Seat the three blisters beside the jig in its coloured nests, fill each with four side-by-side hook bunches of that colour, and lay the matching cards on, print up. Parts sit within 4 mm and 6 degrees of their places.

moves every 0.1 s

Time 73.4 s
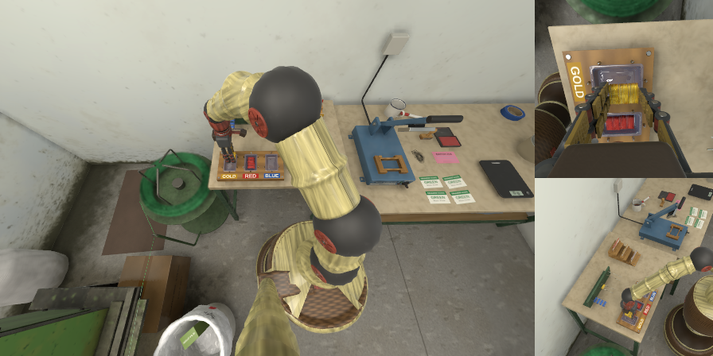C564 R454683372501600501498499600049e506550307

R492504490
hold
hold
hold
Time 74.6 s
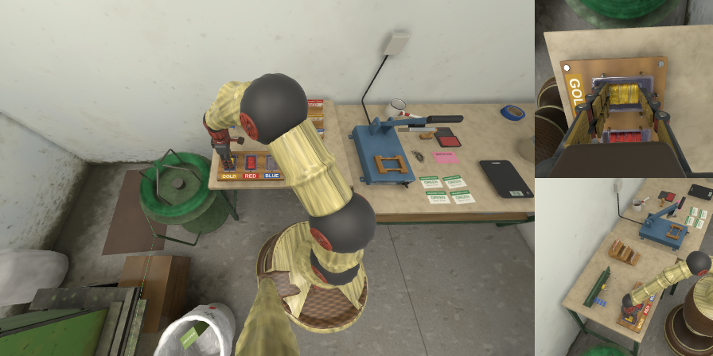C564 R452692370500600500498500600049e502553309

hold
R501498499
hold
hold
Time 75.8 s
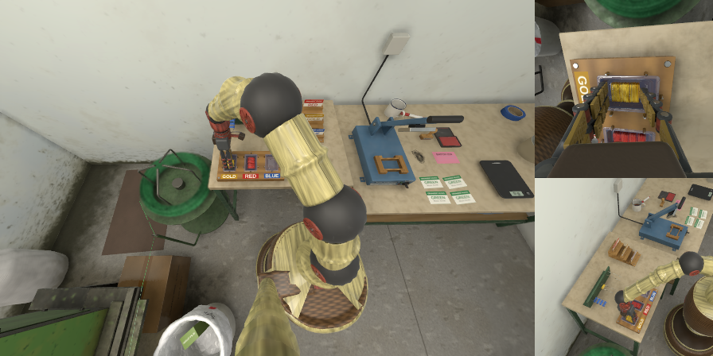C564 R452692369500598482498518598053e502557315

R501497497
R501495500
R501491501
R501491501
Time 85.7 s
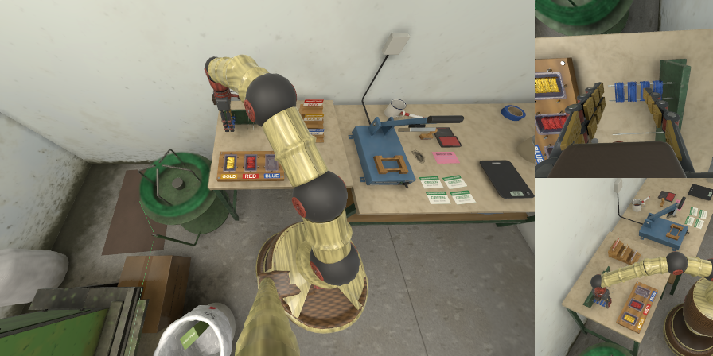C564 R451676416500600500499500600066e502568331

R501503495
R501502490
R502502484
R501502480
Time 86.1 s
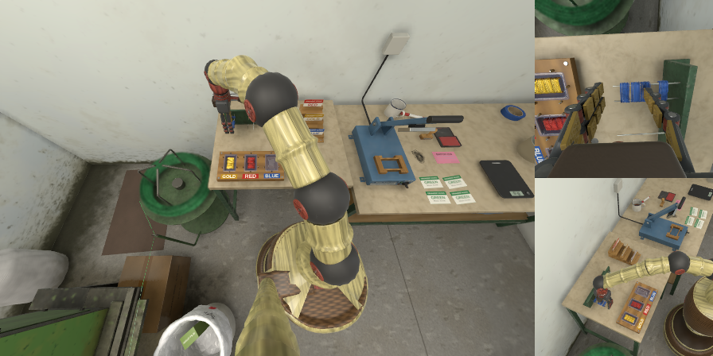C564 R451676413500600501499499600067e502566329

R501501484
R501501491
hold
hold
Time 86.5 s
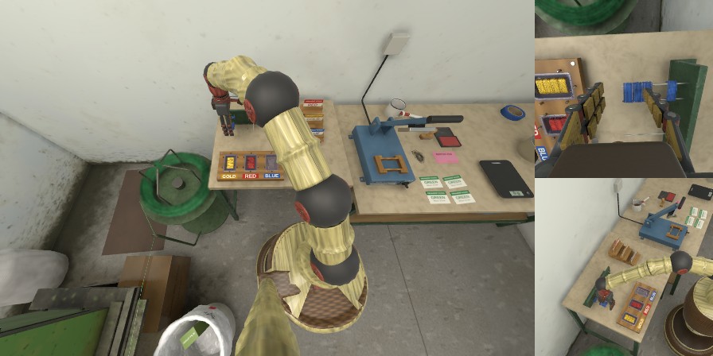C564 R451676411500600501499499600066e502564327

R502497498
R502494499
R502494510
R501496520
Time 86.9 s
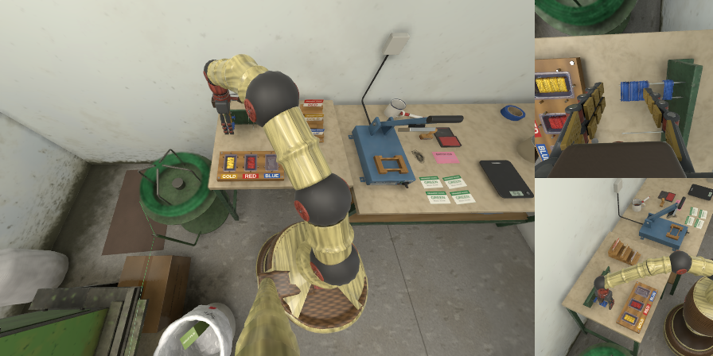C564 R451675413500600500499500600066e502565328

R501502517
R500505507
R501504497
R501500495
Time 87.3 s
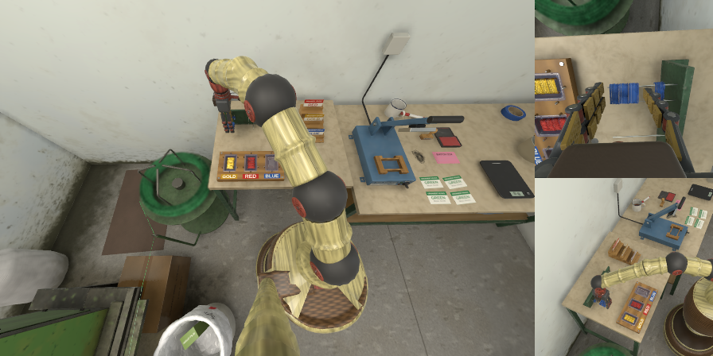C564 R451677416500600500499500600066e501569331

R502498496
hold
R501499499
R500499499500500500481
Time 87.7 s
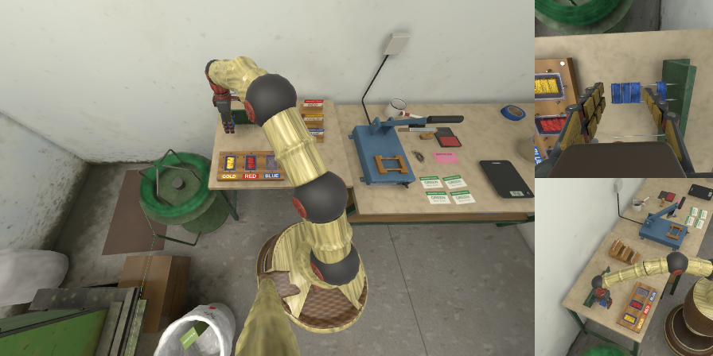C564 R451677415500600500499500600066e501568331

hold
hold
hold
hold
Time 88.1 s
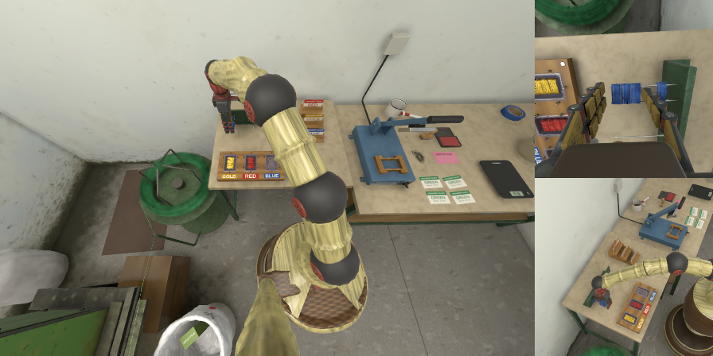C564 R451677415500600500499500600063e501568331

hold
hold
hold
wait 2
R502497498
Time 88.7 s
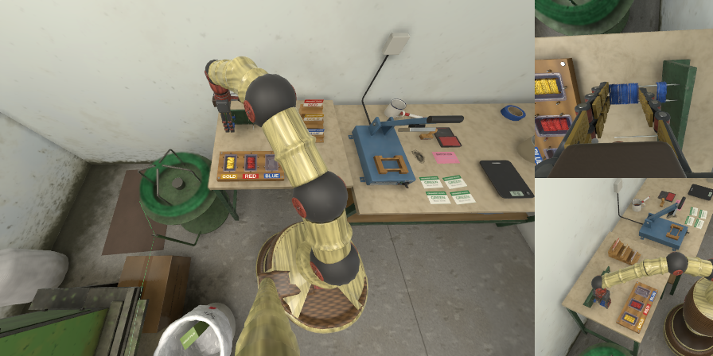C564 R451677415500600500499500600049e501568331

R502496497
R501495493
R501496487
R501497481
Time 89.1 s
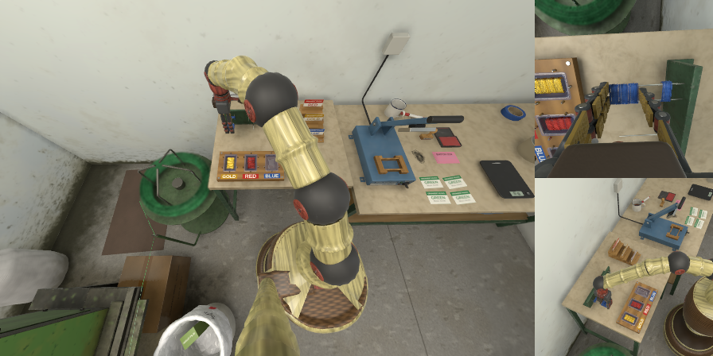C564 R451676412500600500499500600049e502566329

R501498477
R502498473
R504499470
R514499465
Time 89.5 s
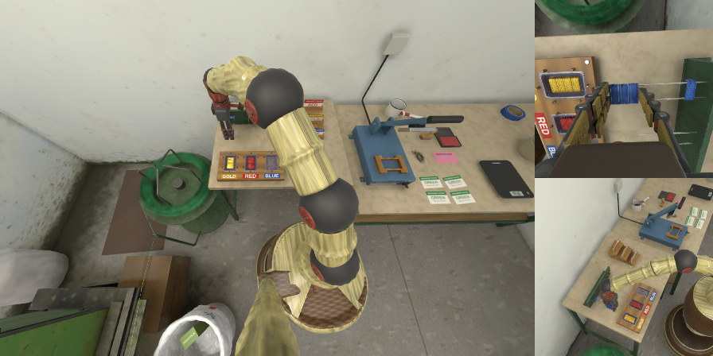C564 R452677401500600500499500600049e503560322

R525501462
R540502465
R549504470
R554505473
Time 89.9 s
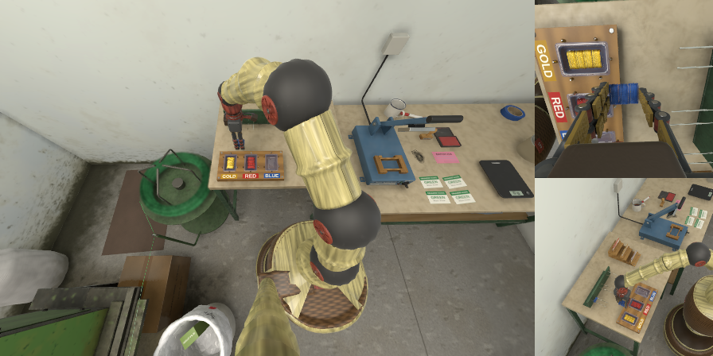C564 R468679388499600501499499600049e511551313

R554505474
R554504474
R554504475
R552505475
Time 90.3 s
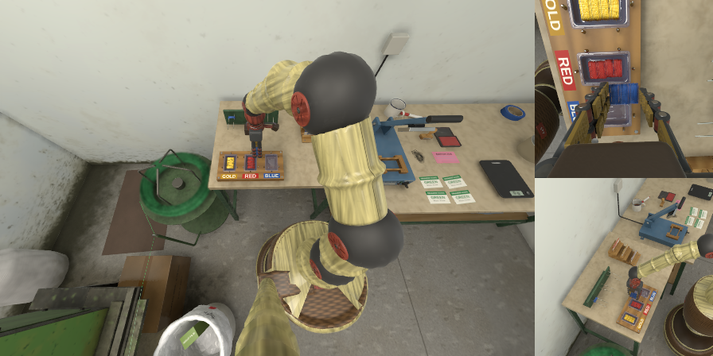C564 R489681378499600500499500600049e522544306

R549506477
R540508481
R530508486
R516506492
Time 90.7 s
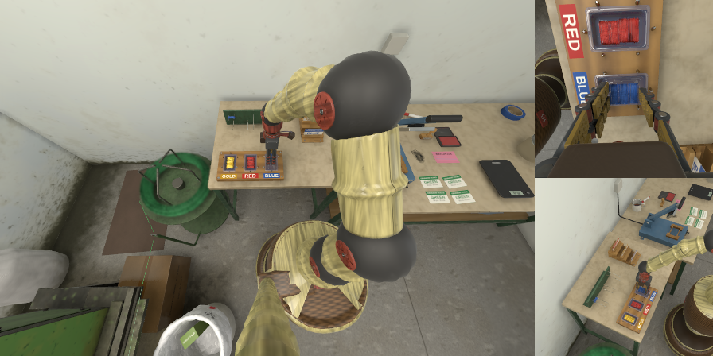C564 R503685371499600500499500600049e529542301

hold
R501498500
hold
hold
hold
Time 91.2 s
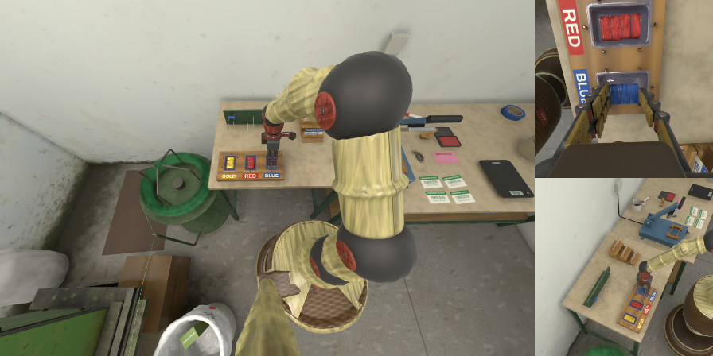C564 R504685371500600500499500600049e529542301

R500505499
R499512499
R499515499
R499512499
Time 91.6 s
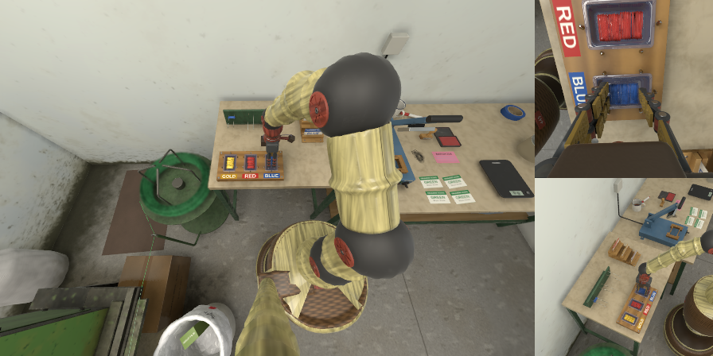C564 R503690371500600500499500600049e528543303

R501509499
R501506499500500500504
R501502499
hold
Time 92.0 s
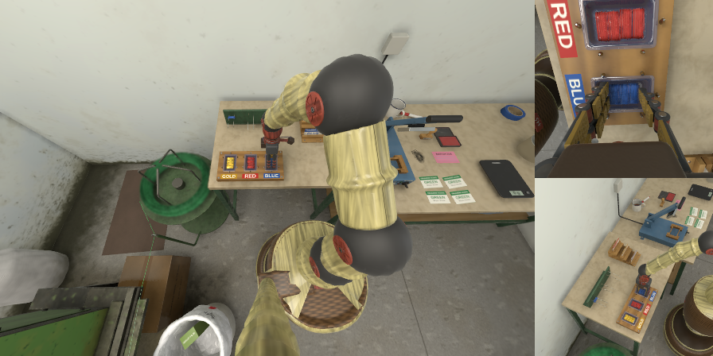C564 R503693371500600500499500600049e527545305

R501499499
hold
hold
hold
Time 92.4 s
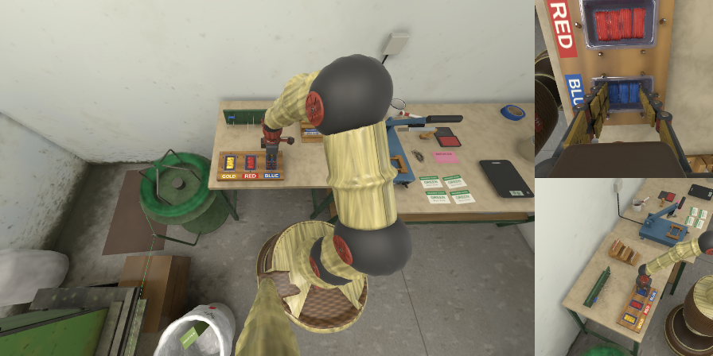C564 R503693371500600500499500600053e527545305

R501497500495500500500
R501496500489499500500
R501497500487499500500
R501498498488500500500
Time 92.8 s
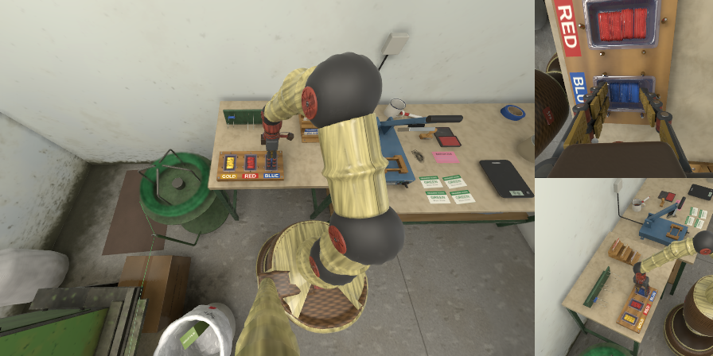C564 R503692371500599486498514599053e527547310

R502498495493500500500
R502498493
hold
R500497497
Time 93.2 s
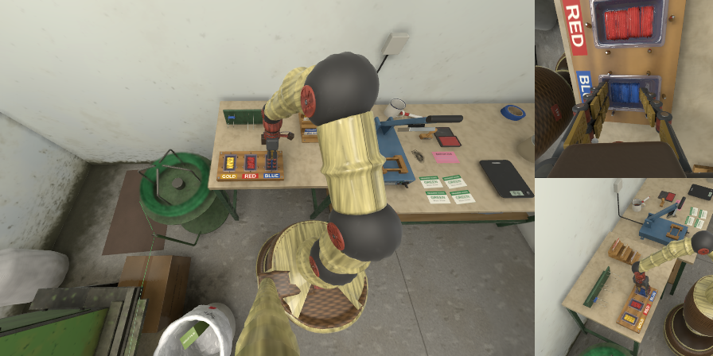C564 R504692369500598482498518598053e526548312

R500494500
R501491502
R501492502
hold
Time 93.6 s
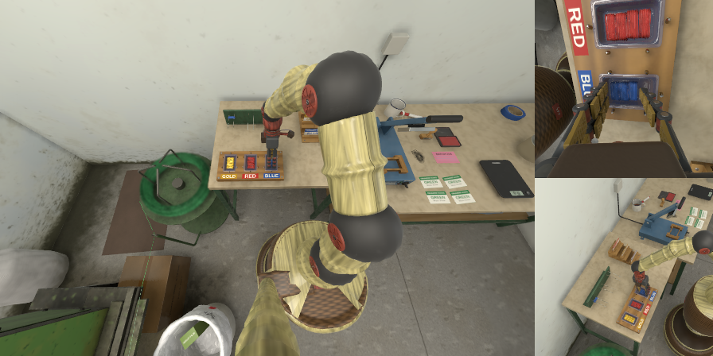C564 R503690370500598482498518598053e527547311

R501498499
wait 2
R501491499
R499483501500500500540
R489477510501500500540
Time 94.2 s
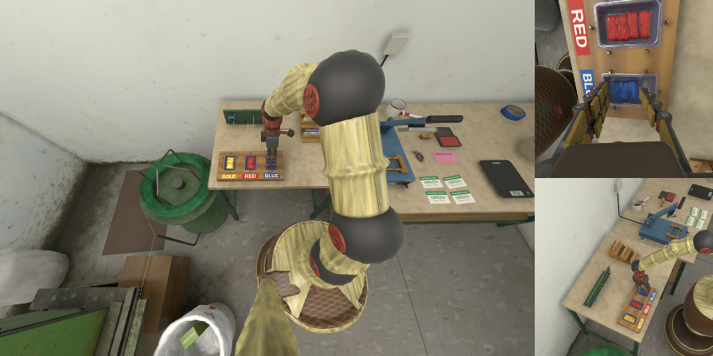C564 R503687370500598482498518598053e527546310

R478477520502500500540
R468478531503500500540
R462480537504501500540
R459481539504500501540
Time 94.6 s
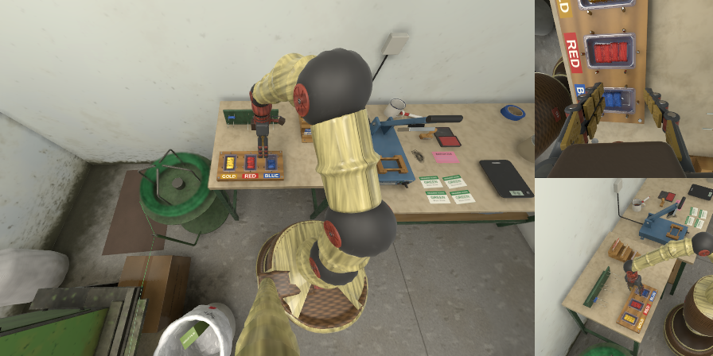C564 R494679379501599485498515599066e522547313

R459483539505500501533
R459486540505500501500
R459491540505500501500
R458495541505500501500
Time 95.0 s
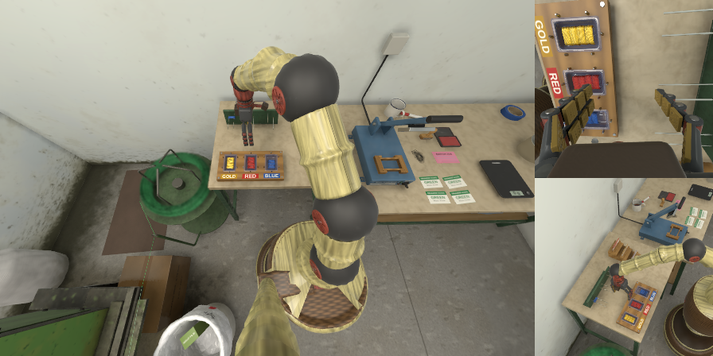C564 R474673398501600491498509600104e514554320

R458498540505500501500
R459498539505500501500
R461498537505500501500
R468498531505500501500
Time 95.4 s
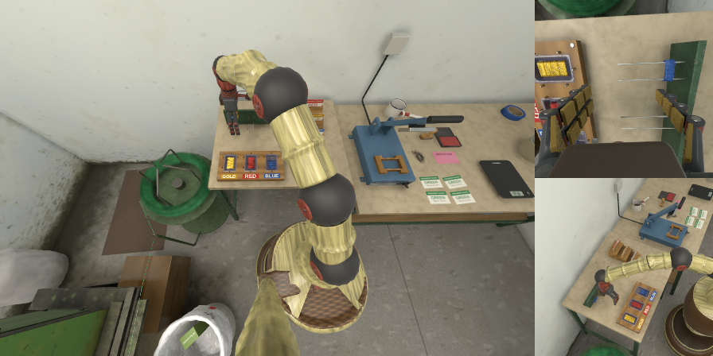C564 R458673414500600497498503600104e505565330

R477499523
R488498512
hold
hold
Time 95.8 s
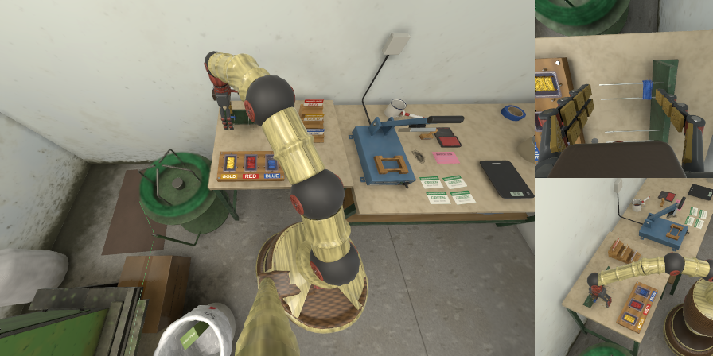C564 R451673420500600499498501600104e501571333

R502498498501500500500
hold
hold
R501505501
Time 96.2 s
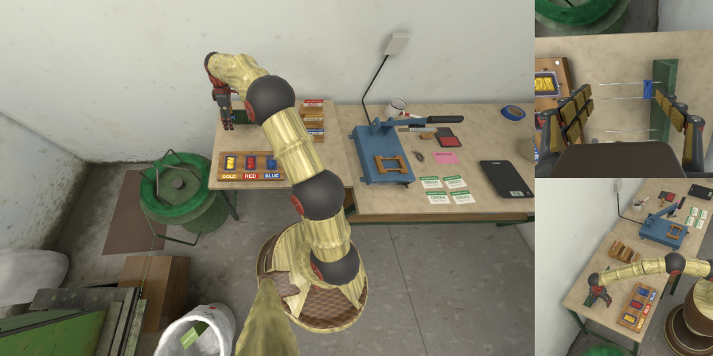C564 R451673420500600500498500600104e501571333

R501511501
R501514501
R501510499500500500460
R502504494500500500460
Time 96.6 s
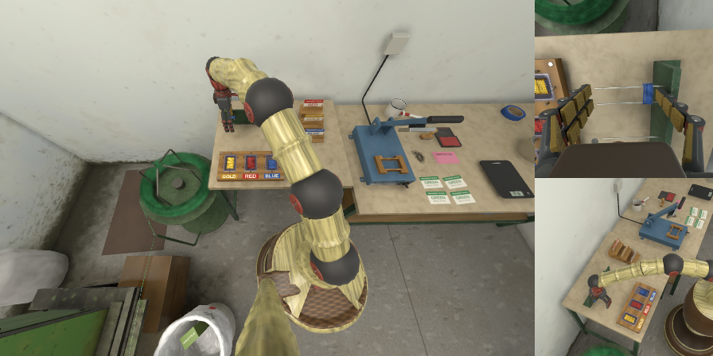C564 R451678421500600500498500600104e501573334

R502500489500500500460
R501497487
R501498487500500500460
R501497487500500500460
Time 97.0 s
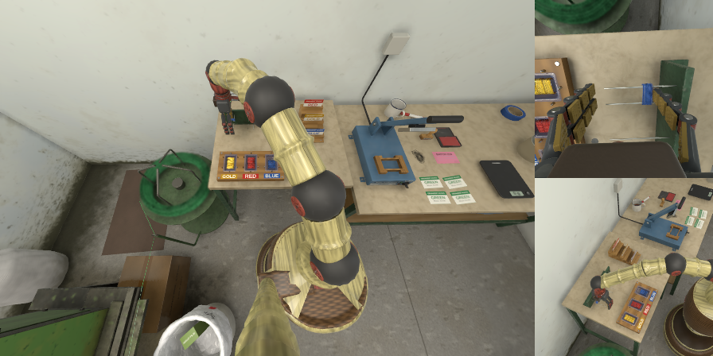C564 R451679417500600500498500600089e501570332

R501496487500500500460
R501494487500500501460
R501494487500500500460
R501494492500500500460
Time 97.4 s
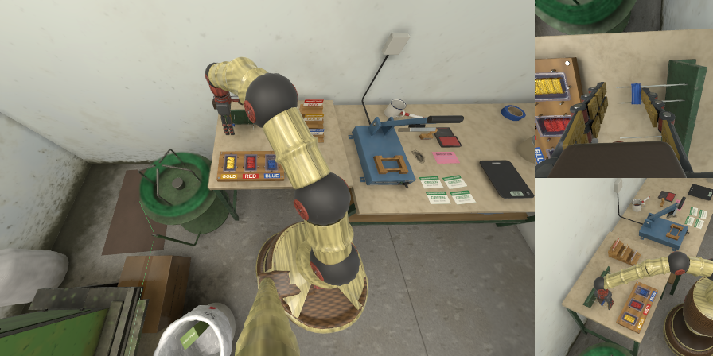C564 R451678412500600500498500600053e502566328

R501495496500500500462
hold
hold
R501497499
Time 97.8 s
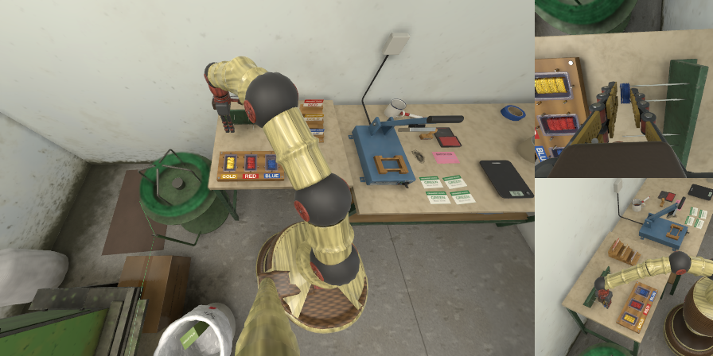C564 R451677411500600500498500600017e502566328

R501497499
hold
hold
R501497498
R501496497
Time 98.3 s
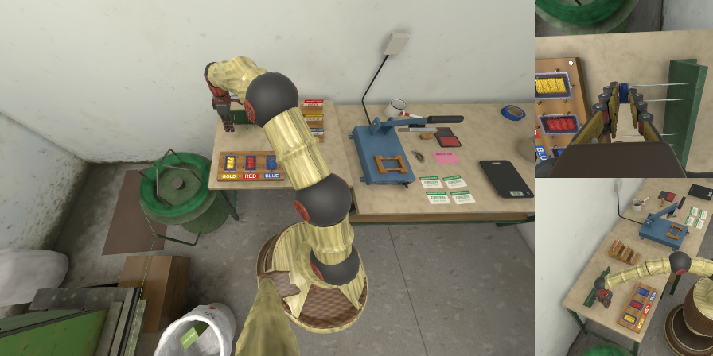C564 R451677411500600500498500600016e502566328

R501496494
R501497490
R501498486
R503498482
